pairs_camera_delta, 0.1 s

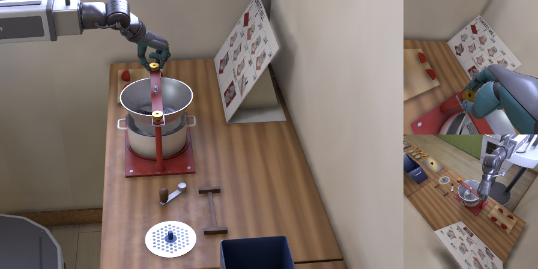R -145 -210 1921, -1 81 59, 85 -30 42, 21, tips 14 29 122, 24 64 123, 6 66 123, -8 28 68, -17 30 59. Base. Camera 1142, 0 -81 -58

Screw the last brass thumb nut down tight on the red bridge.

position x=+0 y=-1 z=+1 rotation rx=-0.4 ry=+22.3 rz=+16.1 grip=-15 thumb thumb_x=+4 thumb_y=+30 thumb_z=-14 index index_x=-3 index_y=-16 index_z=-5 middle middle_x=-1 middle_y=-17 middle_z=-8 ring ring_x=+0 ring_y=+0 ring_z=-4 little little_x=+0 little_y=+1 little_z=+0 | base forward=+0 left=+0 turn_left=+0.0
